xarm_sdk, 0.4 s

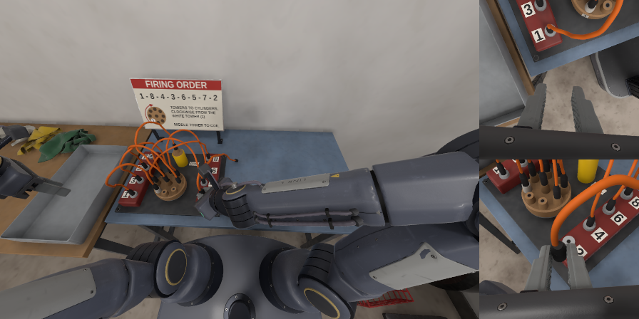R 260 128 231, 42 56 -71, 80 -59 1, 16. L 218 497 312, 18 -9 -98, -43 -90 0, 28. Base. Head 3 53. Camera 45 4 700, 60 3 -80, 5 -100 0
right.set_servo_cartesian([260.5, 128.4, 230.7, 179.4, -44.6, 54.0])
right.set_gripper_position(126)
left.set_servo_cartesian([217.9, 497.5, 311.7, 179.9, -11.9, -25.5])
left.set_gripper_position(219)
base.move(0.0, 0.0, 0.0)
head.move(2.8, 52.8)

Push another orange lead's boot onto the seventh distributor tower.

right.set_servo_cartesian([274.7, 226.8, 218.8, 179.7, -44.4, 45.7])
right.set_gripper_position(2)
left.set_servo_cartesian([217.9, 499.1, 310.9, 179.8, -11.9, -25.5])
